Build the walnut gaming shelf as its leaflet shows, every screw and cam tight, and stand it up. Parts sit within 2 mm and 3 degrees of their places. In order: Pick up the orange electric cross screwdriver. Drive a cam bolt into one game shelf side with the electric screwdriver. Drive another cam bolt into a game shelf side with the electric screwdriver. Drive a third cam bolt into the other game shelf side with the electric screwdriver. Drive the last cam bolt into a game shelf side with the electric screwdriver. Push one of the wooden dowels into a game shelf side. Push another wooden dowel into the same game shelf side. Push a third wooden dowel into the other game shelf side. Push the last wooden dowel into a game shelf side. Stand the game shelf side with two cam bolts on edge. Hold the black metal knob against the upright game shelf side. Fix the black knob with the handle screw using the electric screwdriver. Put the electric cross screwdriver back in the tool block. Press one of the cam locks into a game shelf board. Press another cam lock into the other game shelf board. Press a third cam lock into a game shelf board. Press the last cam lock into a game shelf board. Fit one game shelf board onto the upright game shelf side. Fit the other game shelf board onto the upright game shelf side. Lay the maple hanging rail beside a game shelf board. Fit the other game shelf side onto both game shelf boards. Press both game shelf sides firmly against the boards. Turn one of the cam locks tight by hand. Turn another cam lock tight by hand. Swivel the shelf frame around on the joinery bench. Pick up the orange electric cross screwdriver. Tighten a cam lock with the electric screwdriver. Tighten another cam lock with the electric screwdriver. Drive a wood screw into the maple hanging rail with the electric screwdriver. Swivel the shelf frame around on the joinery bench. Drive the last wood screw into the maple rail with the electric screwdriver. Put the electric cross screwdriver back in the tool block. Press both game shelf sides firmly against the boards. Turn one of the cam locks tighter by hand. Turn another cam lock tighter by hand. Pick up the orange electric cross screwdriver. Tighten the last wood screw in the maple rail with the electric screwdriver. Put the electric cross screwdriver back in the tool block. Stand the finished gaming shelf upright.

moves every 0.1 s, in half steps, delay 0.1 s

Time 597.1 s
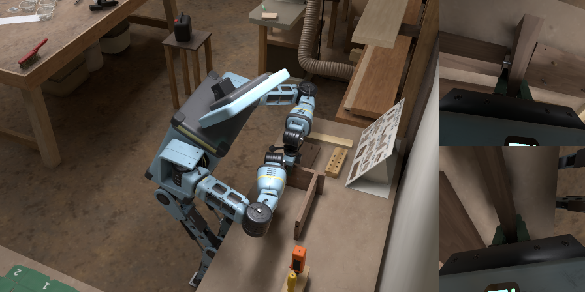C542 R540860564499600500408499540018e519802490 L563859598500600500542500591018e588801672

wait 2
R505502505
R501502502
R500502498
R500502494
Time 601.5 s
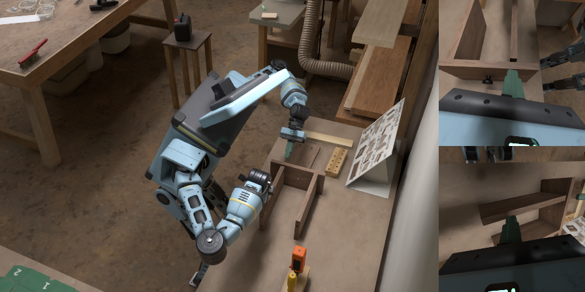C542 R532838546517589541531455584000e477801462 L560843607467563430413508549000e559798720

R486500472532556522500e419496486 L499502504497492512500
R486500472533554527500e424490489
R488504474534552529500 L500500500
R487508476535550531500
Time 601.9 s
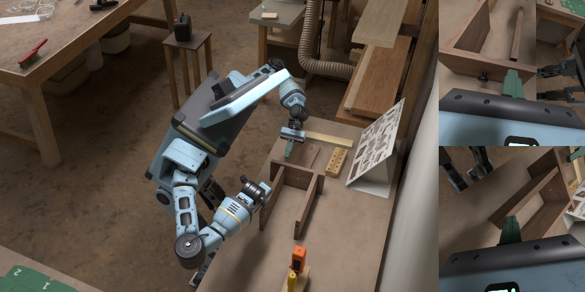C542 R528838539523581554574449544000e456800458 L559843608466557425409500541000e557798722

R487512476535548533500
R487514476536546536500
R487514476536546536500
R490514475536546536500
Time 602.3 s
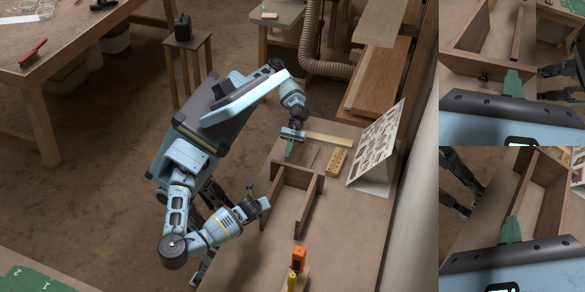C542 R526840534525572565592462506000e446800458 L560843608466557425409500541000e557798722

R491514477534544535500
R491512479532538531500
R494508484523530522500
R497506489515518514500
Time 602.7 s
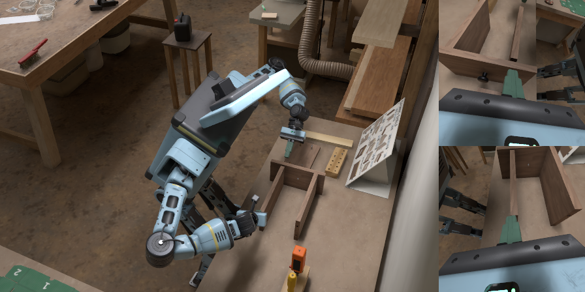C542 R524843529531561573594491467000e436798460 L560843608466557425409500541000e557798722

R499502496506508508500
R500500500501502502500
hold
hold
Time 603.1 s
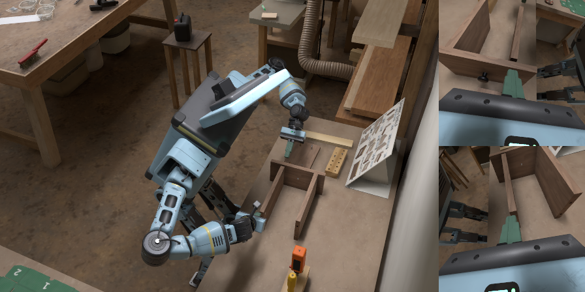C542 R523844527534558574591500459000e434797460 L560843608466557425409500541000e557798722

R503518503 L498518500
R507538506 L497538497
R510558509 L497560495
R510572509502502500500 L497574495
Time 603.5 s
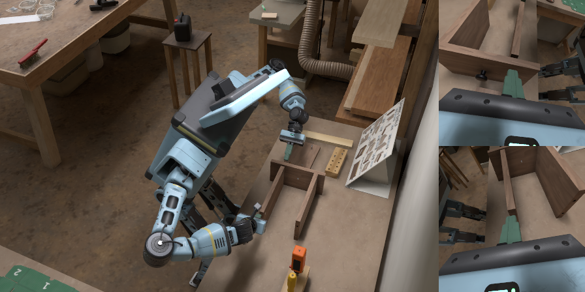C542 R524849528534558574591500459000e435799460 L559849607466557425409500541000e557799721

R508576508 L497578497
R505574505e522526501 L499574498
R503568503 L499568496
R503558505 L498558493
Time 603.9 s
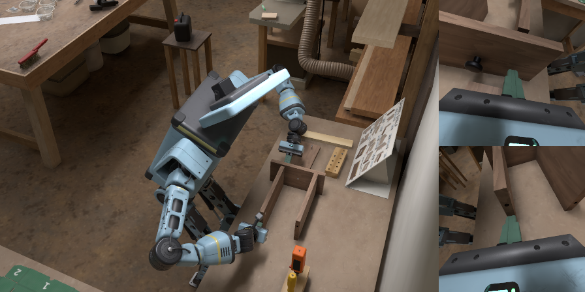C542 R526867530534557575591500458000e441807460 L558867606466557425409500541000e560807717

R503536511 L496534491
R507510514 L495510486e513502489
R509500515 L494502484e514502487
R510498519500500498500 L492498482
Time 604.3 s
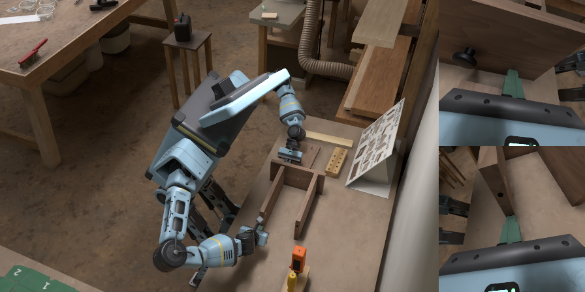C542 R526872532534558574591500458000e444810461 L558872604467558426409500541000e562809715

R512498526 L487498476
R511498530 L484498471
R512498534 L480498466498502501500
R513498538 L479496462
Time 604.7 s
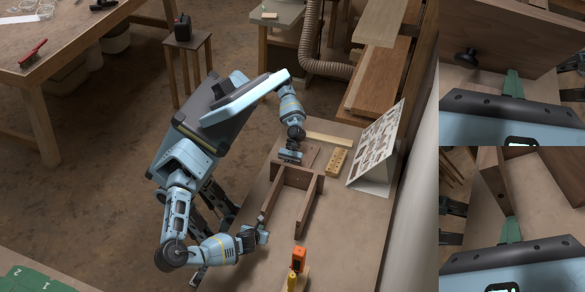C542 R527872533534559573591500458000e445811461 L558872603467559426409500541000e562810714

R511498538 L479496462
R511498540 L477494461
hold
hold
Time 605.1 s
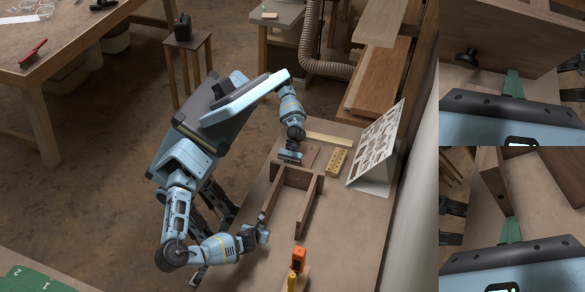C542 R528872533534560573591500457000e445811461 L558872603468560427409500540000e563810714

R512500542 L477496461
hold
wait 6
R507500537 L481494468
R505498530 L485494476
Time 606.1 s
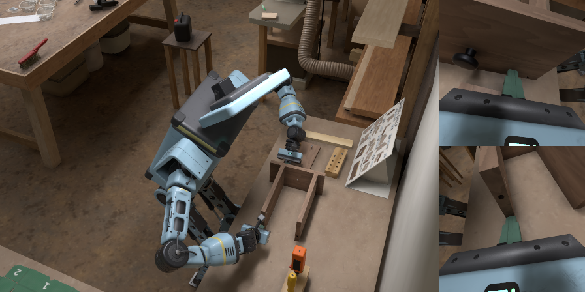C542 R528872533534560573591499458000e445811461 L557872603468560427409500541000e563810714

R500498518 L491496487
R494498507 L496498499
R491498494 L501498513
R488490481 L507490522
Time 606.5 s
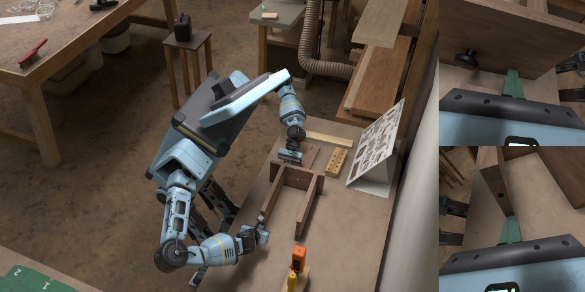C542 R527872533534558574591500458000e444811461 L557872603466558426409500541000e563810714

R489462479 L509460521
R491432485 L505430514
R496410493 L502410507
R497404497 L501404504
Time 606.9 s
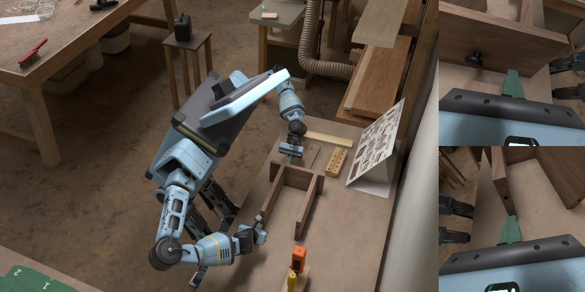C542 R525864529535557574591500458000e439806460 L559863607466558426409500541000e559805719

R497404497500498502500 L501404502
R497412497 L500410502
R499434498500500500500 L500432502
R500458500 L500458502
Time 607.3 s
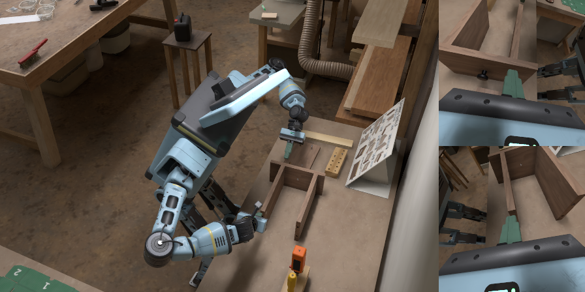C542 R525841528534558574591500459000e435797460 L559841608466558426409500541000e556797722

R500480500 L500480500
R500494500
hold
hold
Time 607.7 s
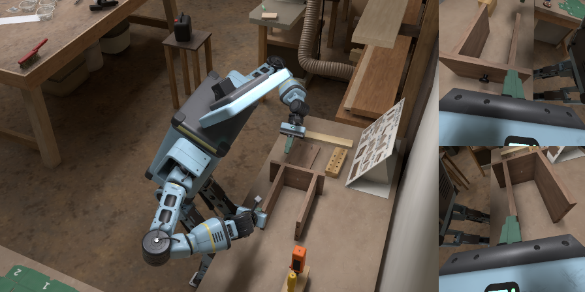C542 R524837528534557575591500458000e434797460 L559837608466558426409500541000e556796723

R524500504
R548500508e554514491
R557500510e562520493
R553498509e555520495
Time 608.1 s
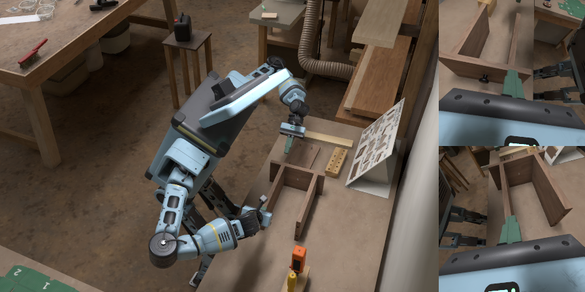C542 R531838529534557575591500459000e440799459 L559837608466558426409500541000e556796723

R531500508
hold
hold
hold
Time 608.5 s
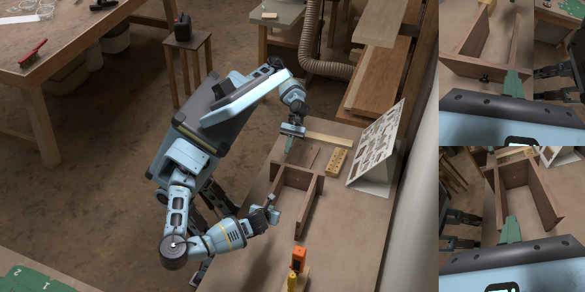C542 R537837530534557575591500459000e448801458 L559837608466558426409500542000e556796723

B500500501
B500500511
B499501527
R500500500 B498501544
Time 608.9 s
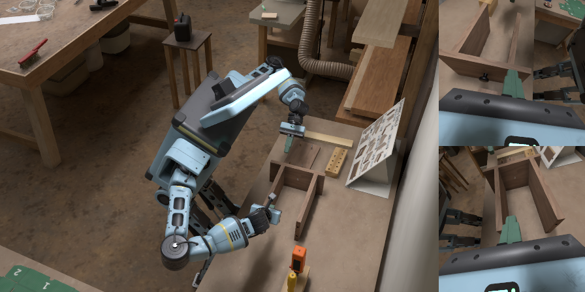C542 R539837533531557576592500462000e453801458 L559837612469558425408500538000e551796726

B498501555
L500500500 B498500559
B498500555
B499500545
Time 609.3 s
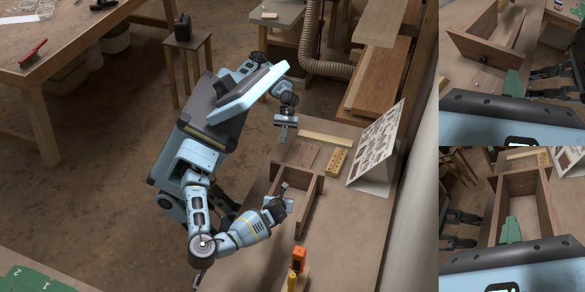C542 R549837546519557580597500476000e471801458 L556837626481558421403500524000e535796737

B499501528
hold
hold
hold
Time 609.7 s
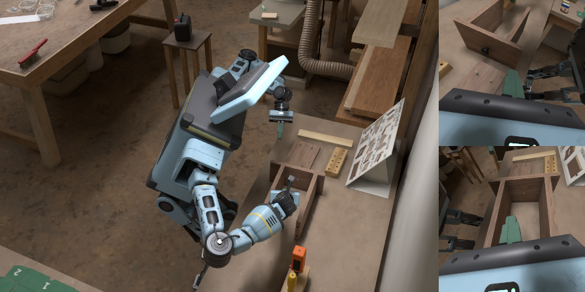C542 R552837552514557581599500483000e485801460 L554837633486558419401500517000e522796743

hold
hold
hold
L509508515505508487540
L519518530509516471540
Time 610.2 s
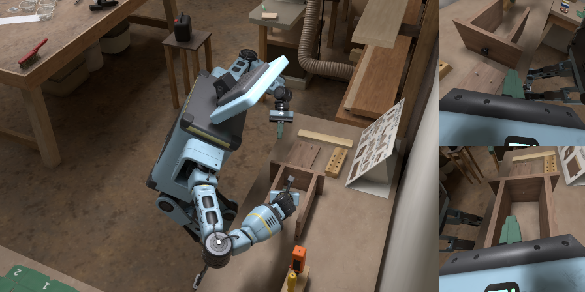C542 R552837552514557581599500483000e484801460 L554837633486558419401500517000e522796743

L530528547513522456540
L536538561520530443540
L539540565523536440534
L541538566525538442500
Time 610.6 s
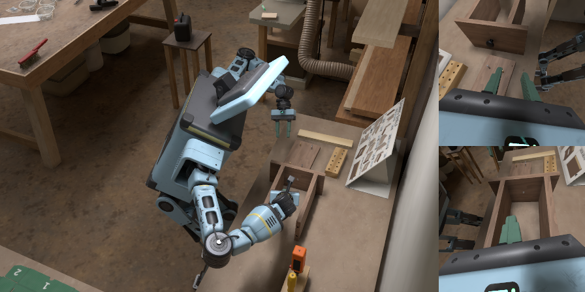C542 R552837552514557581599500483000e484801460 L560843642493569428410528535048e519794744

L541538566527540443500
L541538566530540446500
L541538566531542450500
L541538566534546453500
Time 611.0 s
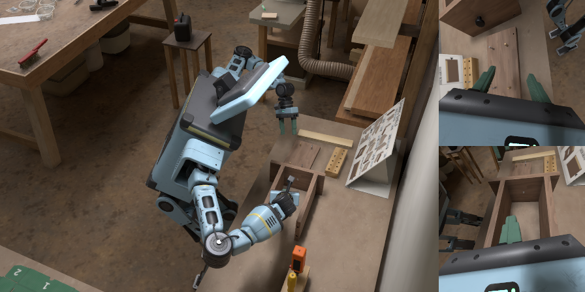C542 R552837552514557581599500483000e484801460 L569851657507582443443550565067e515792745

L541538568536546455500
L541536568537546458500
L541536568540548463500
L539534565542550465500
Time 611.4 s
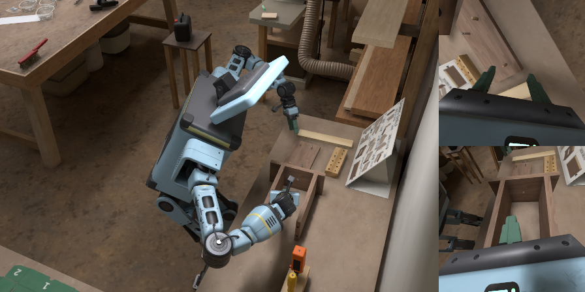C542 R552837552514557581599500483000e484801460 L579860671519590461488542590067e514792746

L539534565543548469500
L536530561542544473500
L528522546532534481500
L517514529520522486500
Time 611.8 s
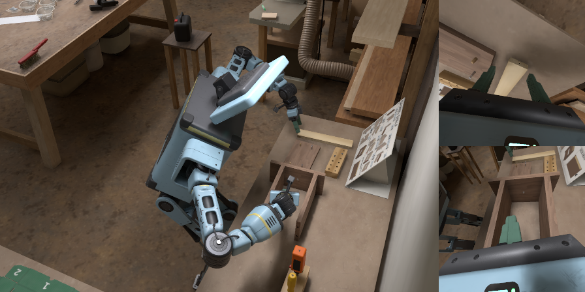C542 R552837552514557581599500483000e484801460 L588868686532593482533507594067e515793745

L507506512
L501502502502502499500
hold
hold
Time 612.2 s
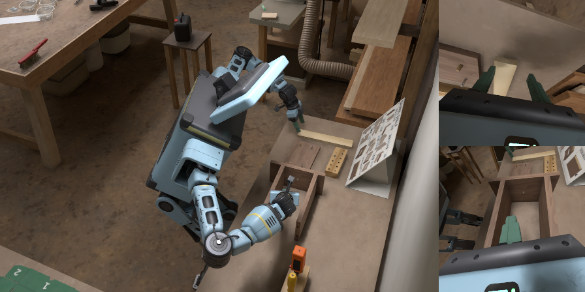C542 R552837552514557581599500483000e484801460 L590869689534593485540500592067e515794745

hold
L512494493504500509500
L531488483509500521500
L554480472514500534500e602540455
L567472461519500546500e636542427
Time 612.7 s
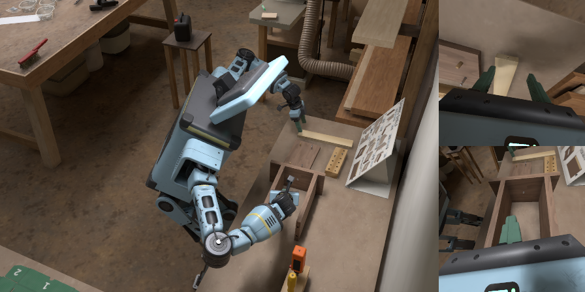C542 R552837552514557581599500483000e484801460 L594868687524596490539500592067e527800740

L572466458521500548500
L566468459519500548500
L561468464518500544500
L553472470518500537500
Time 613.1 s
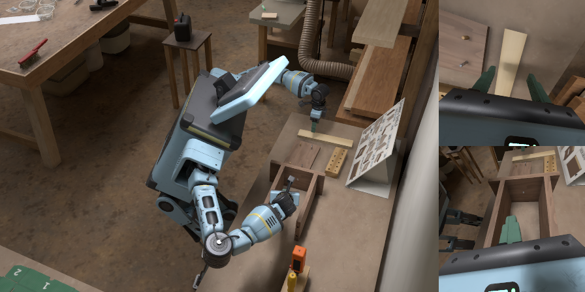C542 R552837552514557581599500483000e485801460 L608862679493600502540501592067e549804724

L546476474515500532500
L534482480511500523500e554478415
L524488487509498515500e536474439
L512494495e518484469
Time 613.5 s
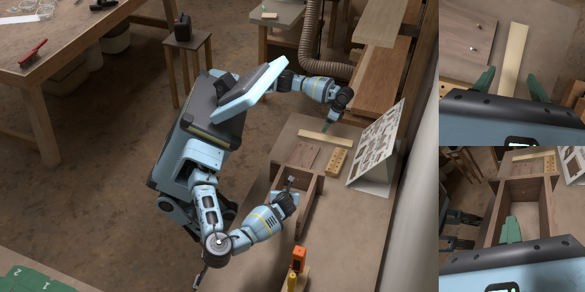C542 R552837552514557581599500483000e484801460 L617856673468594513540501592067e566802702

L502500499501500502500
hold
hold
L500504500
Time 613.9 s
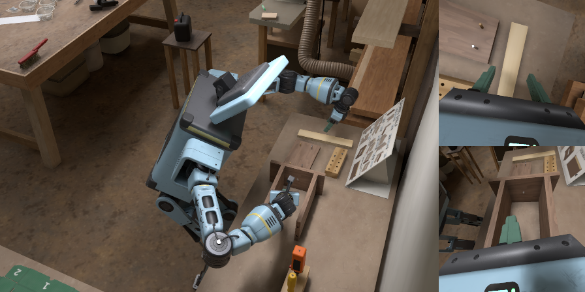C542 R552837552514557581599500483000e484801460 L619855672465592515539500592067e568800697

L500520500
L500538502
L500558502
L500570502
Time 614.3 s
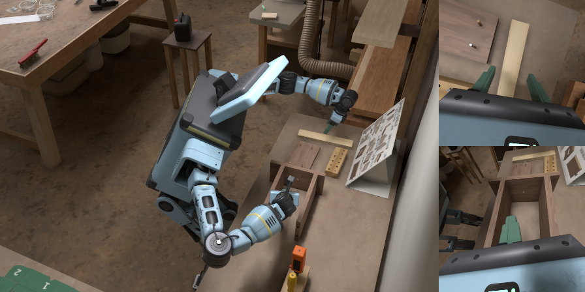C542 R552837552514557581599500483000e484801460 L619861673465593515539500592067e568804697

L500568500500500498500
L500556500
L500538500
L502522500
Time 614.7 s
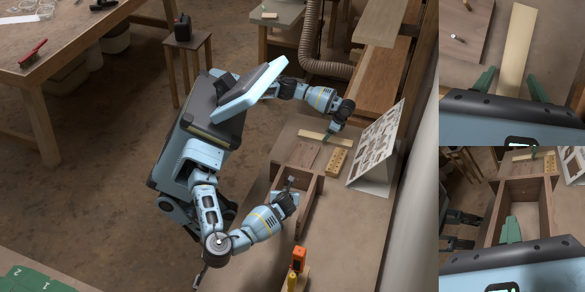C542 R552837552514557581599500483000e484801460 L618874673466593515539500592067e568809695

L502510500
hold
hold
L500500500500500500460
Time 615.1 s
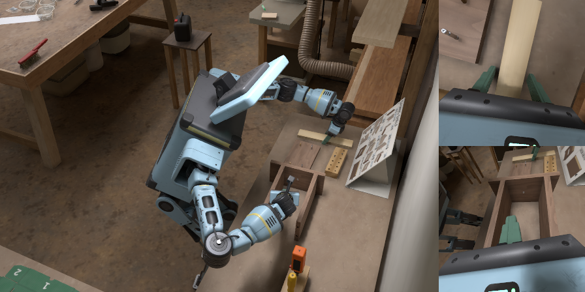C542 R552837552514557581599500483000e484801460 L619877673466593515539500592067e568810694

L500500500500500500460
L500500500500500500460
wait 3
L500500500500500500460
L500500500500500500490
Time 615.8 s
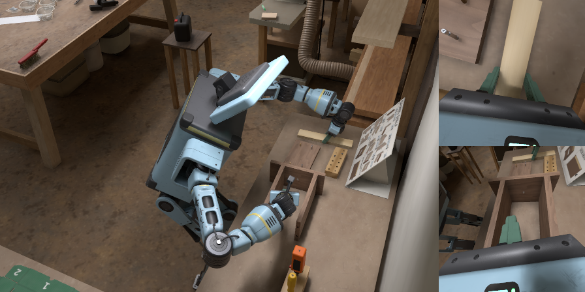C542 R552837552514557581599500483000e484801460 L619877673466593515539500592051e568810694

L500500500500500500490
L500500500500500500490
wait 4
R491500485 L500484500
R480500466 L500468500
R463500441 L499450496498504500500
R452500426 L497444487496512501500e503470511
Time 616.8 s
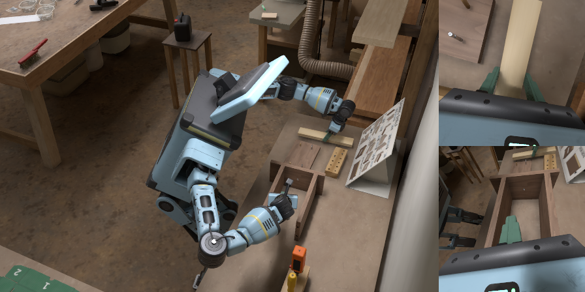C542 R548837545514557581599500483000e476798458 L619871672466593515540500592051e567808696

R451500424 L499456465492532500500
R457500432 L498476442486550499500
R469500449 L497486427482562498500
R481500468 L494488424480566497500
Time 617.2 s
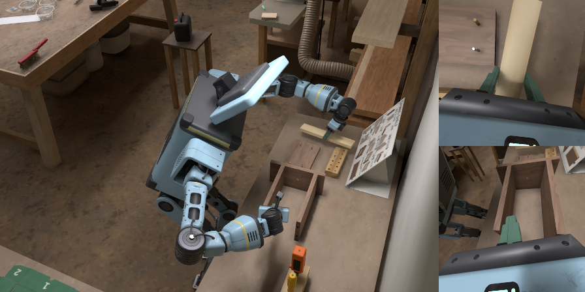C542 R539837531515557581598500482000e463792458 L618865663471594516564507577051e568804695

R491500485 L489486421482568500500
L482482421484568500500e509490480
L477476420484566500500
L472472421484566500500
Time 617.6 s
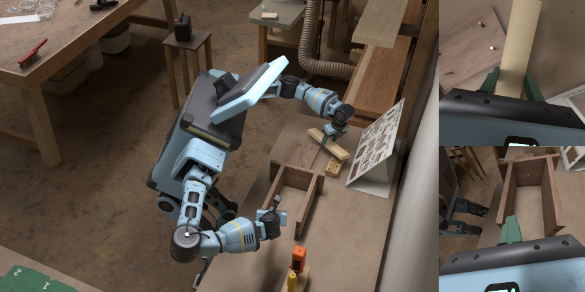C542 R538837528514557581599500483000e459789458 L614860644481597515595515527051e570803691

L464470423485568501500
L457464423486570499500
L454460427488568497500e508480483
L450458428488568497500
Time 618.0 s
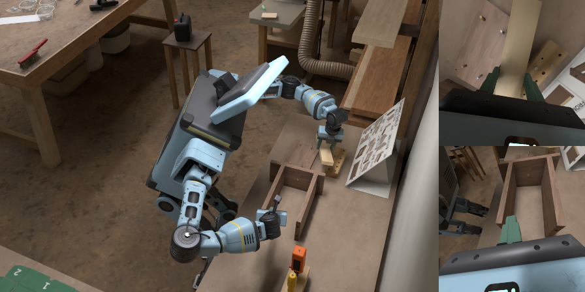C542 R538837528514557581599500483000e459790458 L605853627490599512595513473051e572800687

L448458429487568495500
L447458433488568491500
L446460437488566489500
L445464439488566489500
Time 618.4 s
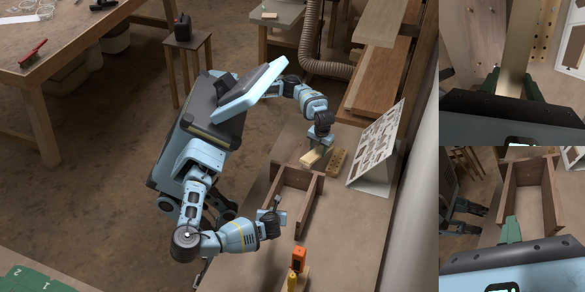C542 R538837528514557581599500483000e459790458 L595845614500600507574505433051e573798684

L447468441487568486500
L446472443487566486500e503486486
L444476443487566486500e504486484
L444478445487566484500
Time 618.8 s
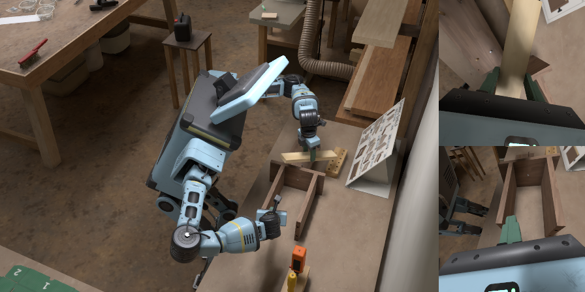C542 R538837528514557581599500483000e459789458 L581837599511599492524490404051e574795680

L441482446488566483500
L440484450488566483500
L438490452487566484500
L435492453487568484500
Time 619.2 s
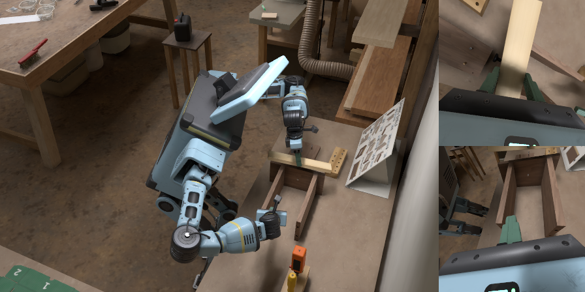C542 R538837528514557581599500483000e459790458 L568834588516596475472480406051e574795676

L435494455488566483500
L433498456488566483500
L430502460488566483500
L429506464488566483500
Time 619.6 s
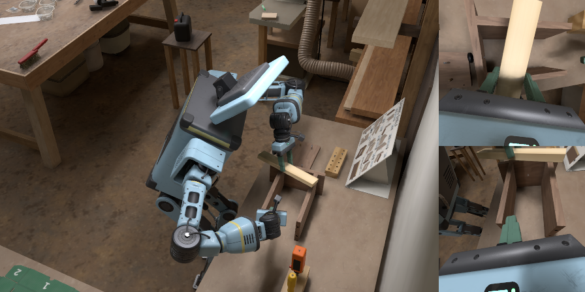C542 R538837528514557581599500483000e459790458 L553833579512590459427480434051e575798672

L426512467490566483500e501510480
L423518469490566483500e500510475
L424526473492568484500
L425538477494568484500
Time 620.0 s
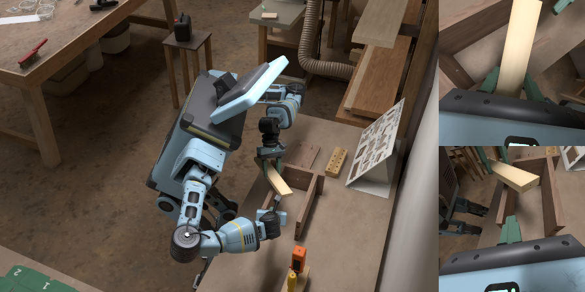C542 R538837528514557581599500483000e459790458 L538836573501586449404486474051e575799668

L428558484498566485500
L434578492505560487500
L452596501514552487500
L469602509517540488500
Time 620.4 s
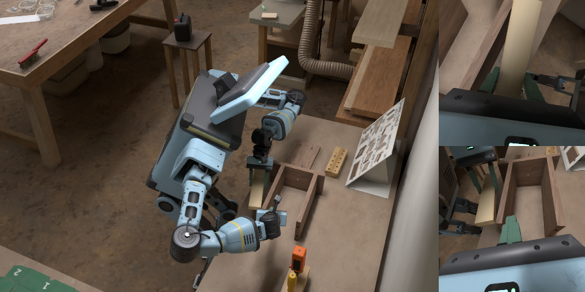C542 R537837528514557581599500483000e459790458 L522854570486588455404498526051e573807658

L483582510516526492500
L492554508512516495500
L497528505
L500508502502502499500
